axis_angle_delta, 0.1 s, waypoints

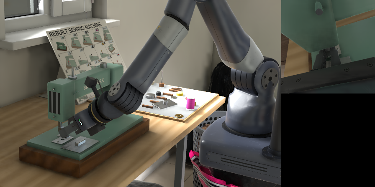R 471 372 87, 81 -1 -59, -1 -100 1, 14. Base. Camera -222 1313 558, 43 -85 -29, -89 -46 4

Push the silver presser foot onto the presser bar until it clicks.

position: 0.8 0.0 0.1; rotation: 0.67 0.29 0.68 0.5; gripper: 0.0
base: 0.0 -0.1 0.0
